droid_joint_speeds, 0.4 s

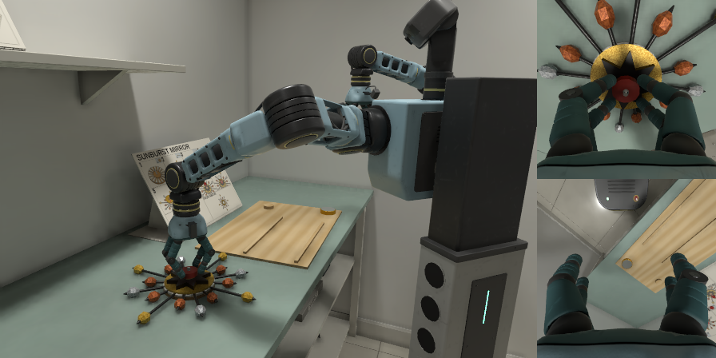R joints 113 10 -77 99 116 -102 5, 322 40 334, 0 0 -100, 0 100 0, 112, tips 19 -66 131, 19 66 131, -19 66 131, -19 -66 131. L joints 71 134 -102 107 -84 62 -112, 128 612 50, 0 0 -100, 14 -99 0, 26, tips 19 21 130, 19 -21 130, -19 -23 131, -19 23 131. Torso joints 655. Base. Camera -693 732 464, 91 -35 -24, -36 -93 1

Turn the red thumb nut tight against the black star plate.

[0.00, 0.00, 0.00, 0.00, 0.00, 0.00, 0.00, 0.00, 0.000, 0.000, 0.000, 0.000, 0.000, 0.000, 0.000, 0.000, 0.000, 0.000, 0.000, 0.000, -0.11, -0.02, 0.04, -0.01, 0.08, -0.06, 2.21, 0.73, 0.000, 0.001, 0.003, 0.000, -0.004, 0.003, 0.000, 0.000, 0.000, 0.000, 0.000, 0.000, -0.002, 0.000, 0.000, 0.000]
